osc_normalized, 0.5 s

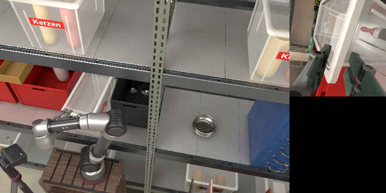R 415 79 305, 92 -7 -38, -37 3 -93, 36. Camera -394 -506 1626, 61 10 -78, 19 -98 2

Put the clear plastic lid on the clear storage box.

[-0.013, -0.244, 0.133, 0.018, 0.199, 0.002, 0.36]
